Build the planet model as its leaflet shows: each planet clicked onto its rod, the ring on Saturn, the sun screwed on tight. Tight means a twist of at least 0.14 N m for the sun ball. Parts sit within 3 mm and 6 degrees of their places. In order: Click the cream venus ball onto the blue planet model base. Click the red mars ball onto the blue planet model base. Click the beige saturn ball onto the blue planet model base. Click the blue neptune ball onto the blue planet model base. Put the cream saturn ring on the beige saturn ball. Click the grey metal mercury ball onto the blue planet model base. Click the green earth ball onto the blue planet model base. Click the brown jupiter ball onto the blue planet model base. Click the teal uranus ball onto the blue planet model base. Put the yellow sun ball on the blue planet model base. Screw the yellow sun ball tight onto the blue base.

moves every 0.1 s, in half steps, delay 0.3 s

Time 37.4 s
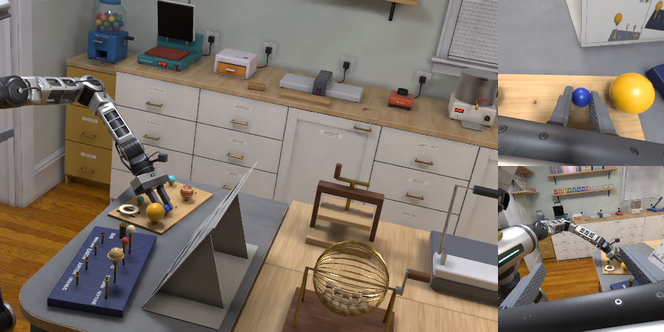C523 R377645588529507596595487472110e318699544 L474733681560566456440501420024e395670754

L500484498
L500470500
L500460496
L497452490
L494436478
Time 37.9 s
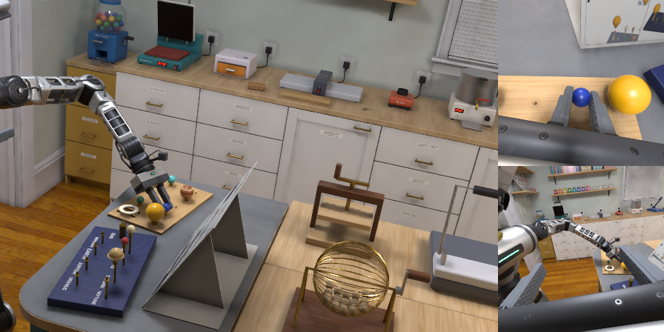C523 R377645589529507596595487472110e318699544 L474730681560566456440501420024e395668755

L494416468500502500500
L491408459
L489408451500504500500
L486420437
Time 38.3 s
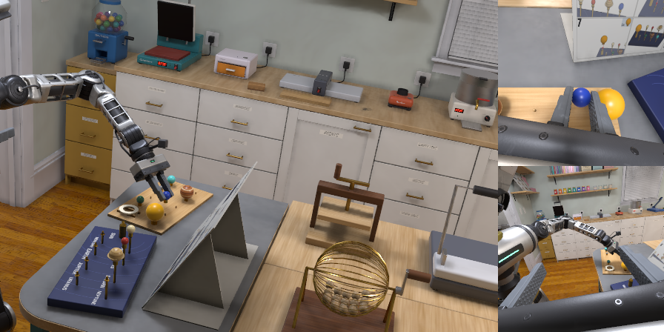C523 R377645589529507596595487472110e318699544 L473716676560566455440501420024e395665755

L482434421500504500500e543546453
L482450409498506500500
L479464399498510500500
L477480395500510500500
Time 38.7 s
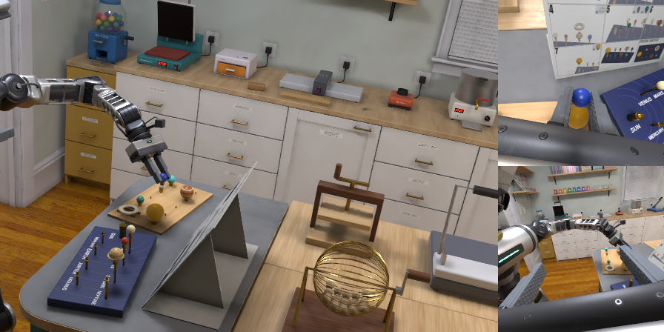C523 R377645589529507596595487472110e318699544 L470698662558567454438500422024e401671749

L474490394500508500500
L474496394500508500500
L477498395500508498500
L477500395500508498500
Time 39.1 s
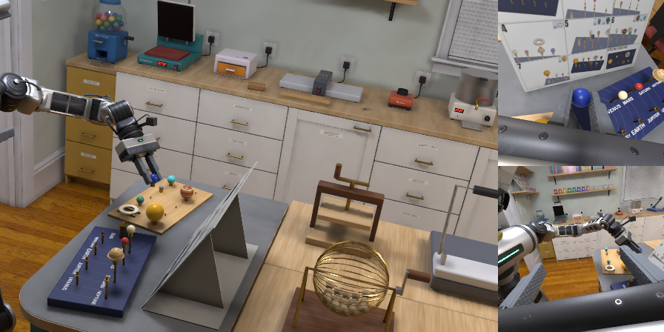C523 R377645589529507596595487472110e318699544 L466692642555567450433500426024e410680736

L474500394500508500500
L474502394498508500500
L474506394498508500500
L475512396500510500500
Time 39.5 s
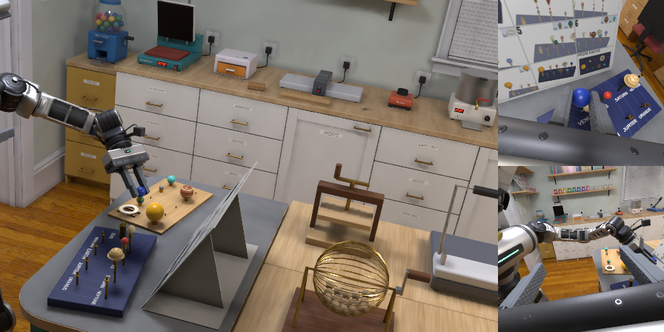C523 R377645589529507596595487472110e318699544 L460692619552567447428500430024e417685715

L475518398500510500500
L477528399
L477538401498506500500
L480546409
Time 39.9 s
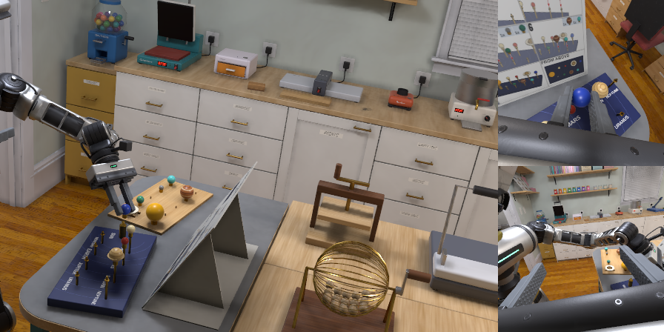C523 R377645589529507596595487472110e318699544 L454695592548567443423500436024e419687689

L482550421500504498500
L486546441
L491536463498502500500
L497520484
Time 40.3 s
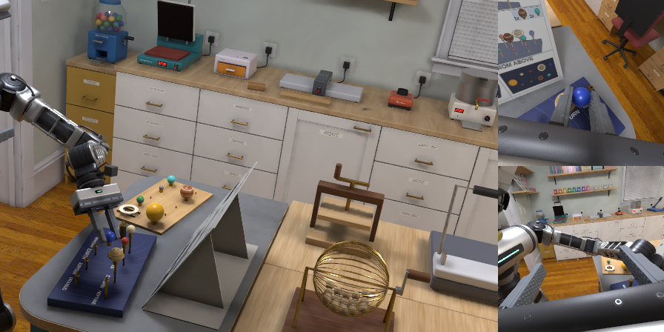C523 R377645588529507596595487472110e318699544 L450703574546567441421500438024e416688676

hold
hold
hold
L511506487
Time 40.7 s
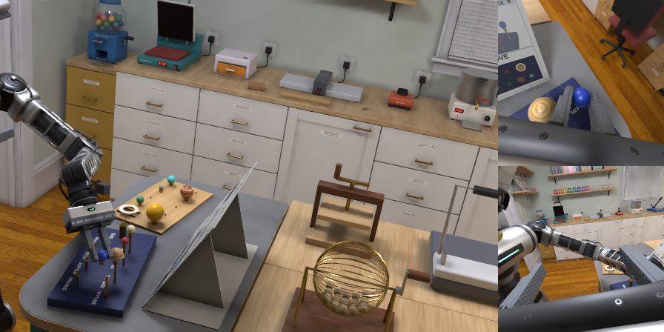C523 R377645589529507596595487472110e318699544 L449709567546566440421500439024e412690669

L522510474
L522512470
L517512479
L509512489
L502512498
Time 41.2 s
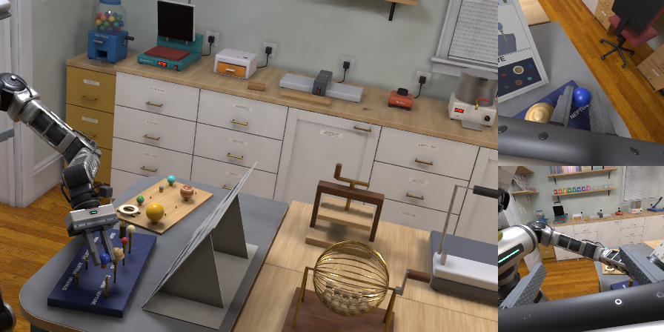C523 R377645588529507596595487472110e318699544 L452711563545566441421500439024e411688664

L500514500
L500512500
hold
hold
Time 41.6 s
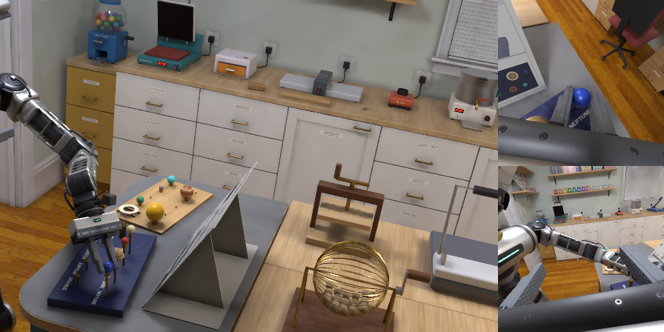C523 R377645588529507596595487472110e318699544 L453713561545566440421500439024e410688663

hold
L500506500
L500512500
L500516500
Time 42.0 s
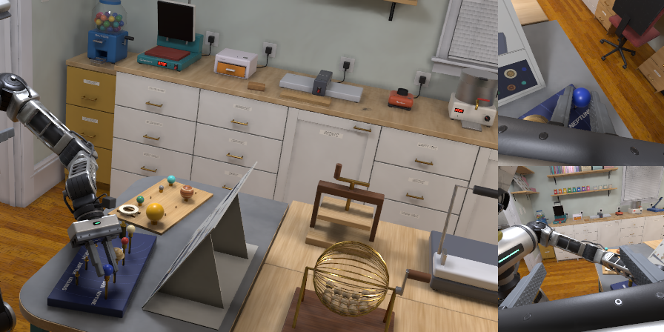C523 R377645588529507596595487472110e318699544 L453715561546566440421500439024e410689663

L500520500
L500524500
L500528500
hold
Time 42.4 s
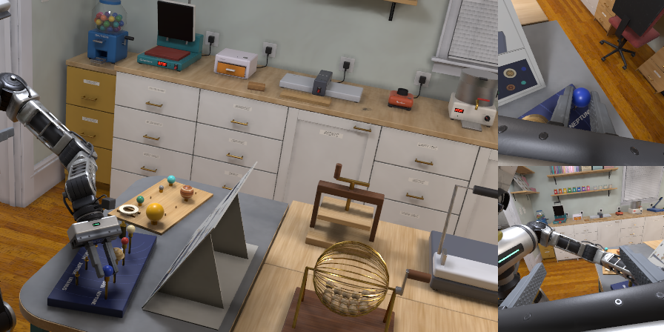C523 R377645589529507596595487472110e318699544 L453715561546565440421500439024e410690663

hold
hold
L500512500
L500502500504500504514
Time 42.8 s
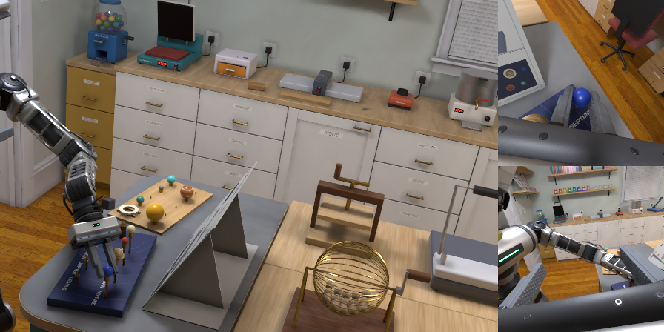C523 R376645589529507596595487472110e318699544 L453716561547564439421500439024e410690664

L500498500
hold
hold
L500496502
L496484506
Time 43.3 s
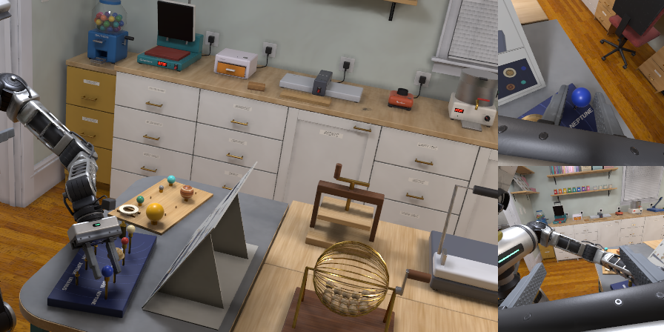C523 R377645588529507596595487472110e318699544 L453716561546566440421500439038e410690663

L493468511
L493458521500496500500
L494456532502494502500
L496456554502488502500
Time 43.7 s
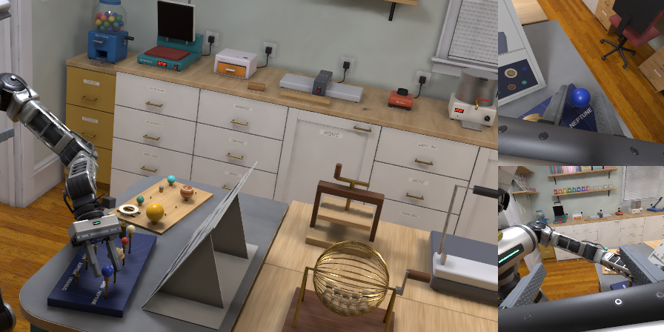C523 R377645588529507596595487472110e318699544 L453714562546566440421500439038e410689664

L495456575500484502503
L494468591500482502500
L495482597502478502506
L495492601502472504500
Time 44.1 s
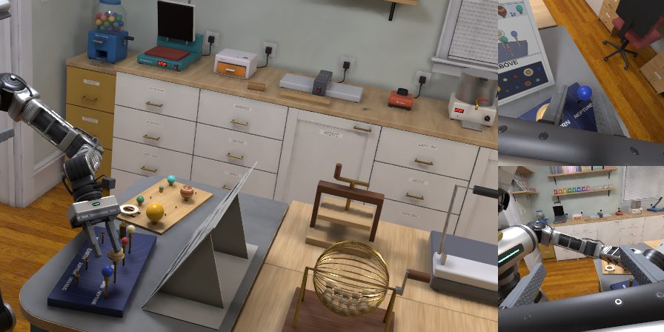C523 R377645588529507596595487472110e318699544 L451703572549567444425500434039e415687672

L497494602502468504506
L495498607502468504500
L494502609502468504505e507496568
L496502611502468502500e511478577
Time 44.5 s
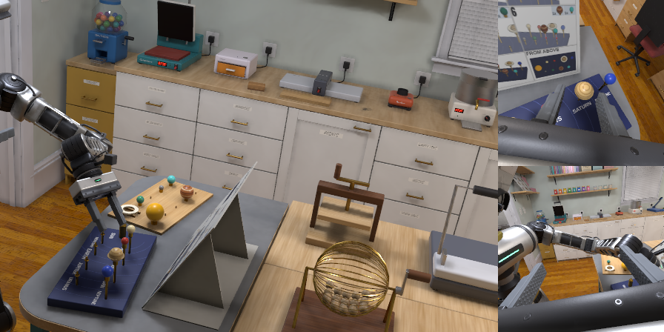C523 R377645588529507596595487472110e318699544 L450699590556568452436499423047e417689683

L496502611502470502506e510470580
L494504611502470504500e506464580
L492504611502470504505e499464578
L492508611502468504500e493466577
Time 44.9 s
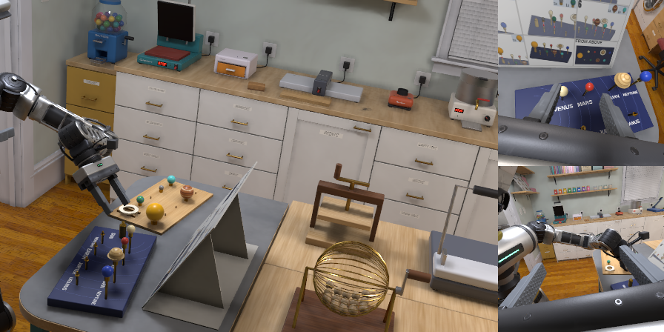C523 R377645588529507596595487472110e318699544 L449698617565569469458499409064e419687703

L494516611502468504507e485472577
L494526609502466506500e479482574
L491534605502468506500
L493544599502476504500
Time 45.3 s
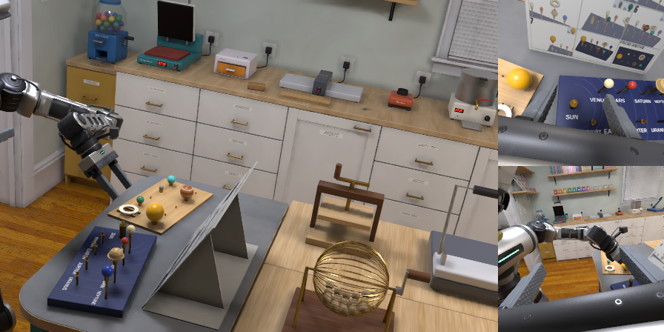C523 R377645588529507596595487472110e318699544 L447699639569570483477499403069e418681716

L492554593500484502500
L494564583500488500500
L495566571502490500500
L496556552502492502500
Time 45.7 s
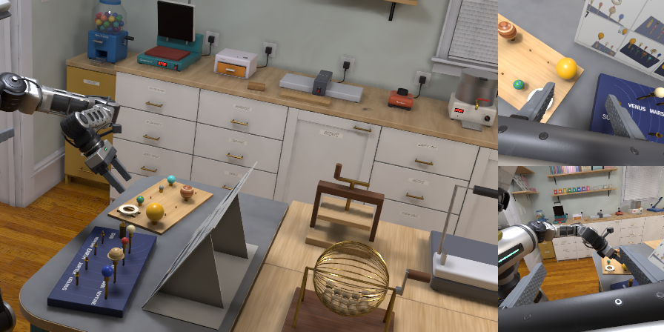C523 R377645588529507596595487472110e318699544 L445706662569573499499500400076e412678733

L496542534500494502500
L497522516
L498508504
hold
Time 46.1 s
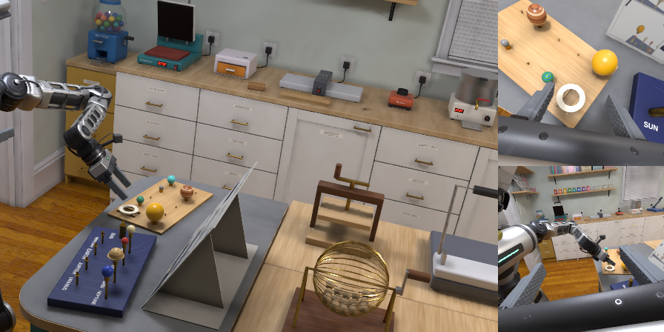C523 R377645589529507596595487472110e318699544 L444719677568573505507500400076e403674746

hold
L508526499
L516550501
L516550501
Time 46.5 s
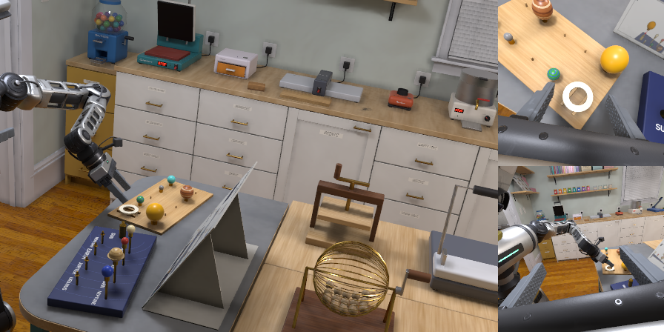C523 R377645588529507596595487472110e318699544 L443722679568573506509500400076e402673748

L510536499
L506526500
L506520500
hold
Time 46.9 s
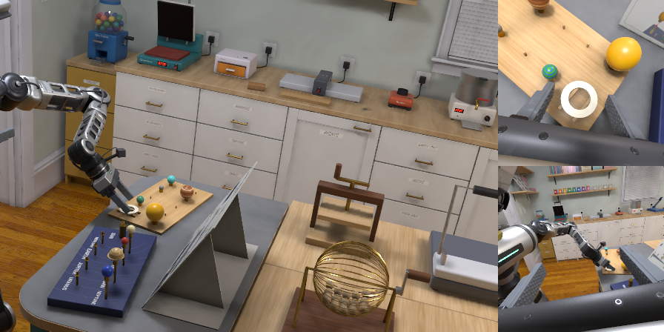C523 R377645589529507596595487472110e318699544 L446731679568573506509500400076e402676747

L500502500
L500500502500500500471
L500500502
hold
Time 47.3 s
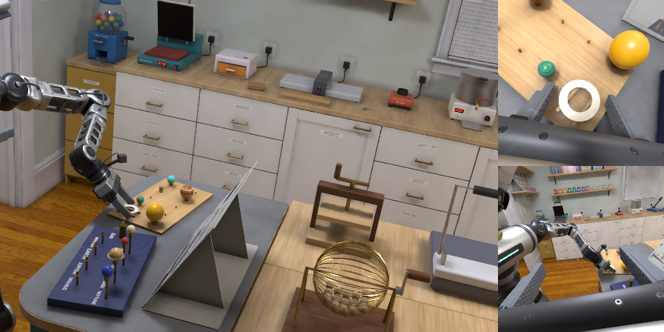C523 R377645588529507596595487472110e318699544 L447735679568573506509500400076e402678746

hold
L500496500
L500484500500500500492
L500472498
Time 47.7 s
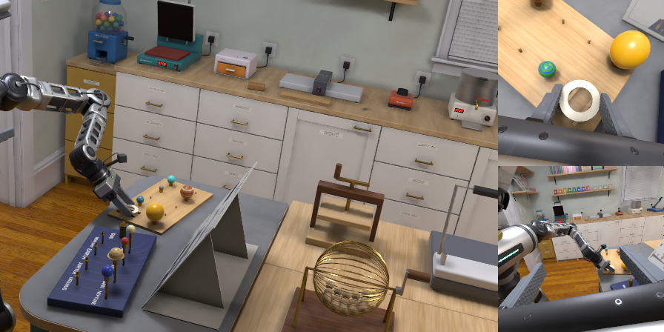C523 R377645588529507596595487472110e318699544 L447735679568573506509500400054e402678746

L500462494
L501454488500502500500
L502438476500506500500
L503422462500510500500
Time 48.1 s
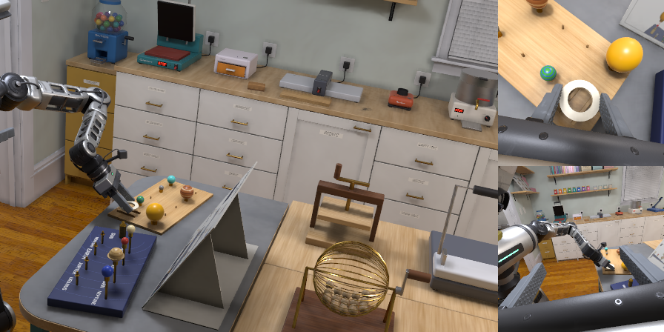C523 R377645589529507596595487472110e318699544 L447731679568573506508500400054e402677746

L504420446500512500500e531498462
L505426431500512500500
L506444419500518500500
L508464413500524500500
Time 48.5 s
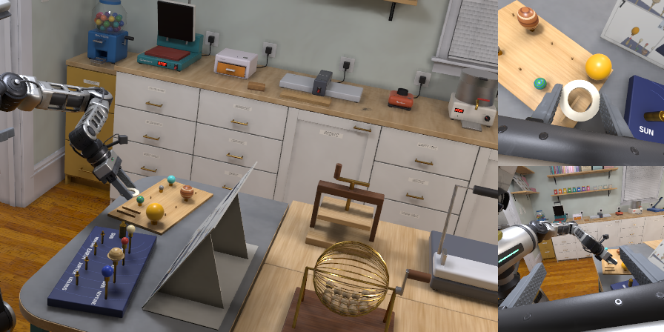C523 R377645589529507596595487472110e318699544 L448714671568573501502500400054e406675742

L508478407500530498500
L507486399500534498500
L507492393500534500500
L506494389500534500500
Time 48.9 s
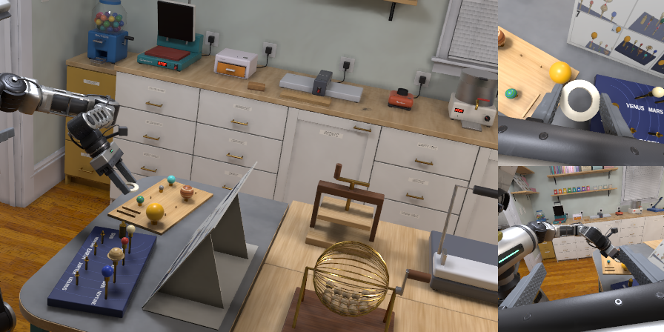C523 R377645589529507596595487472110e318699544 L449704652567573489484500401054e414678728

L506498389498534500500
L504500389498534500500e515500433
L504500389498534498500
L504502391498534498500
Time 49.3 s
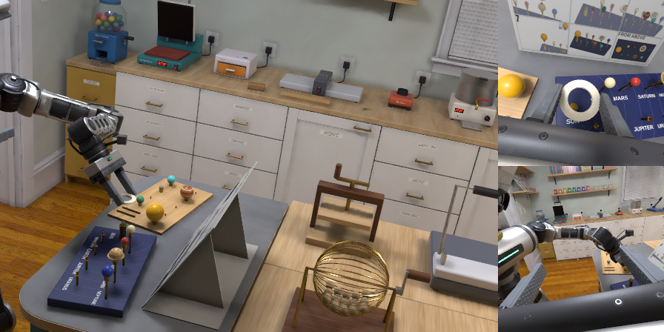C523 R377645589529507596595487472110e318699544 L451703631563574475462501407054e419680716

L505504395498534500500
L505504399500532500500
L505506401500524500500
L505506405498516500500
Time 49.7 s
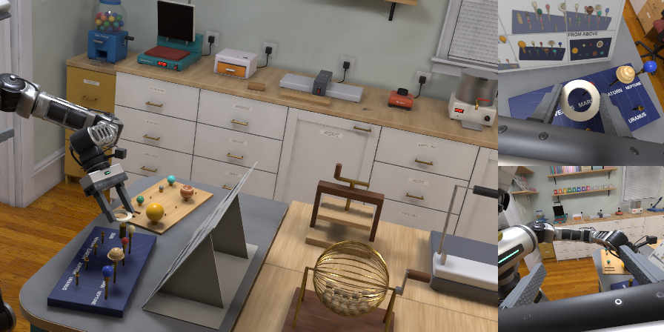C523 R377645588529507596595487472110e318699544 L452703606555573459440500420054e421681701

L505506425498510500500
L502506450498508500500
L502504474
hold
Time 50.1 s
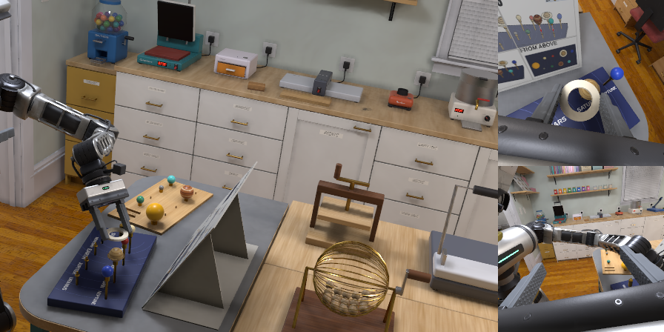C523 R377645588529507596595487472110e318699544 L453705584547574451427500432054e420680681

hold
hold
hold
L506512496
L509522489
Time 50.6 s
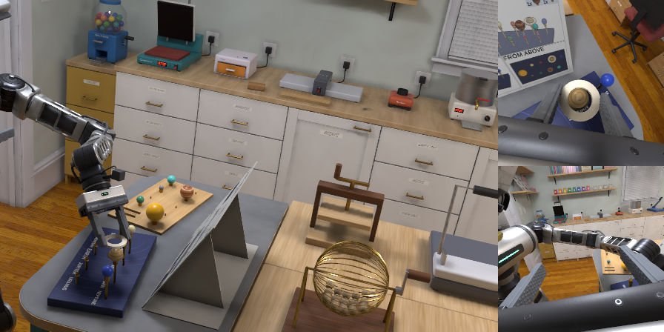C523 R377645589529507596595487472110e318699544 L454705580546573449426500433054e420680678

L507524491
L504520496
L500516498
L500516500
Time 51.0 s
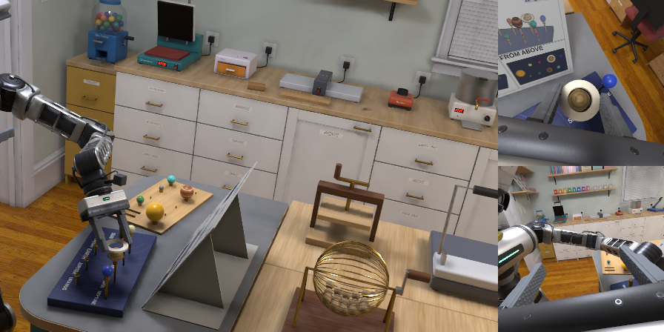C523 R377645588529507596595487472110e318699544 L455709579545573449426500433054e419681677

L500516500
L500514500
L500508500
hold
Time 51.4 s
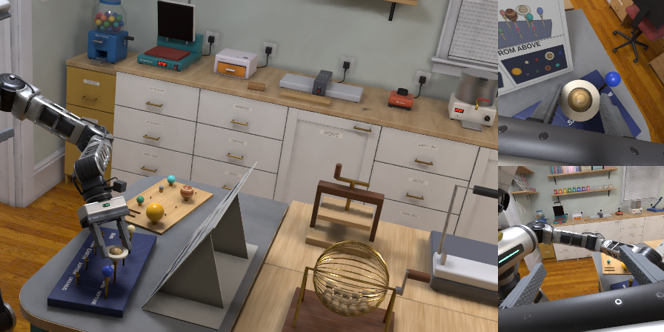C523 R377645588529507596595487472110e318699544 L455712579546573449426500433054e418683677

hold
L500502502500500500516
hold
hold
hold
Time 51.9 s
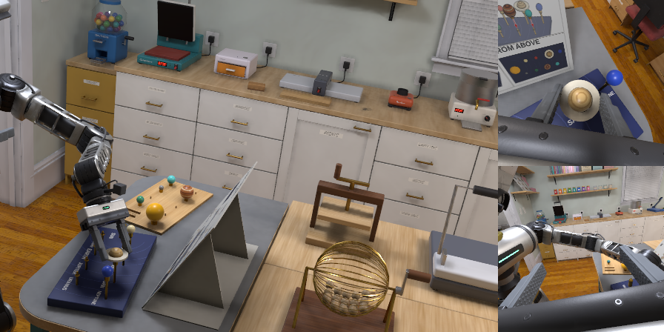C523 R377645588529507596595487472110e318699544 L455713579546573449426500433054e418683677

L498490500
L496472504
L493460513
L493458521
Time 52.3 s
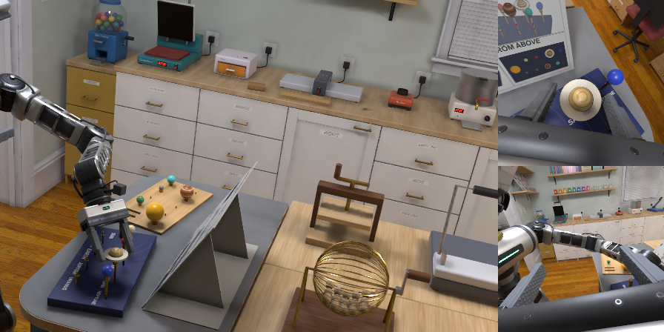C523 R377645588529507596595487472110e318699544 L455713579546573449426500433070e418683677

L497462536500494500500
L502464558500488500500
L506468580500486500500
L507476596500486500500
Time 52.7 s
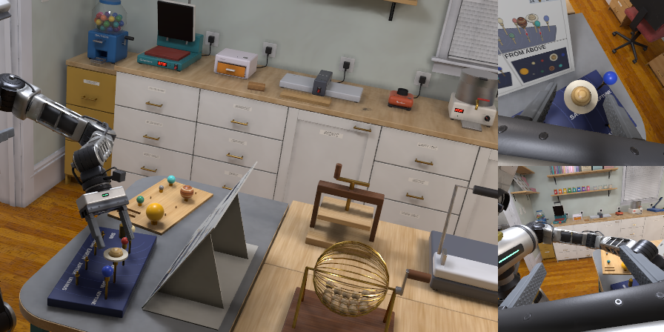C523 R377645588529507596595487472110e318699544 L454704584547573450427500432070e420680681

L507488606502480500494
L510494608502472500500
L510496608500470500495
L512498609500470500500e491490579
